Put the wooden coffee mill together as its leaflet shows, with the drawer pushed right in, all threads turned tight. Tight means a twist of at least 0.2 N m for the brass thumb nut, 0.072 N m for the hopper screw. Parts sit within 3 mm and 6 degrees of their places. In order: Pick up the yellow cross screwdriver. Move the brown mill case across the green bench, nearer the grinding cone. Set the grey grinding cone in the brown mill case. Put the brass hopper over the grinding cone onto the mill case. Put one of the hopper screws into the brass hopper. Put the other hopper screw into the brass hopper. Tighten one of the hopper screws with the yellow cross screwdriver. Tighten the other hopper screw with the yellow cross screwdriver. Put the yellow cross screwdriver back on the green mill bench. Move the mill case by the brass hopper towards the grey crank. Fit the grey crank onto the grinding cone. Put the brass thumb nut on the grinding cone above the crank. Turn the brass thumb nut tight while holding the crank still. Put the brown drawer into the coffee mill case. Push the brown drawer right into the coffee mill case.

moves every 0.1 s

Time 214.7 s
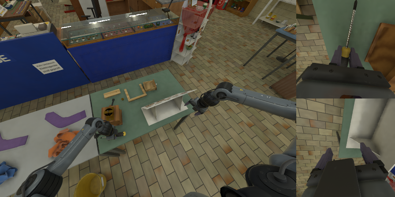C559 R581674332486598516431479569090e642576276 L433712289500600500483499598027e406617226

hold
hold
hold
hold
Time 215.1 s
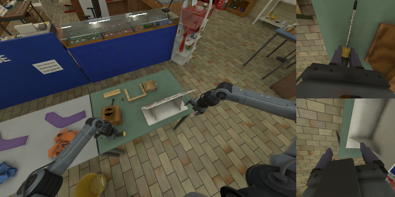C559 R581674332486598516431479569090e642577276 L433712289500600500483499598027e406618226

L503505504500501500500
L506511507500502500500
L505514506
L501514502
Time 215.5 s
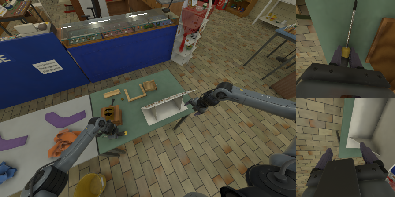C559 R581674332486598516431479569090e642577276 L435717291500600500484500599027e409619228

L499511499
L500508499
hold
hold
hold
